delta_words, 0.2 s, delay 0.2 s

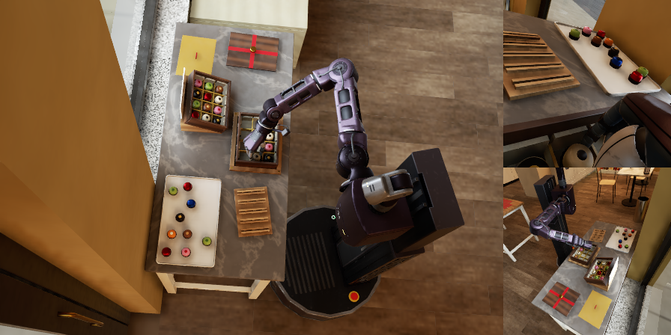R 158 1830 700, 15 96 -24, -80 -3 -60, 13, tips 13 21 105, 12 57 106, 6 37 58, -8 34 52, -18 33 46. Base. Camera 2683, 7 94 34, 100 -8 0

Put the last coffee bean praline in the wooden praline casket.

R right 1 down 1 tipaway 0 open 6t500497500i500504500m500500501r500500500l500500500 B500500500
